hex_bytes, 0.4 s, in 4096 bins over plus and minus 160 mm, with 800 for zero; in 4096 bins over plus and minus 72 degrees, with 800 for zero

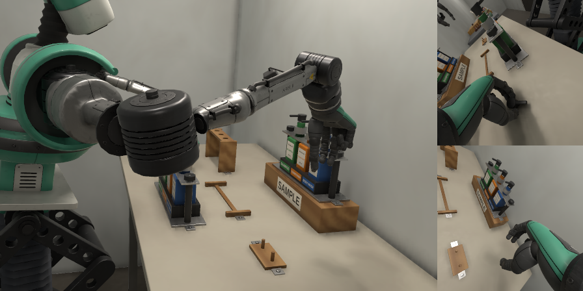R 226 255 841, 1 100 -1, 59 0 81, 45, tips 15 17 125, 24 77 126, 6 77 126, -9 40 66, -21 39 59. L -101 475 1416, -1 100 0, -29 0 96, 25, tips 15 -26 124, 24 -65 126, 6 -67 125, -10 -40 66, -22 -39 59. Base. Camera 1293, 2 27 96, 100 -6 0

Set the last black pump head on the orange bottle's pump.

80080080080080080086A800800800800800800800800800800800800800800800800800800800800800EFD8007FA8018018217FC80083A801800800800800800800800800800
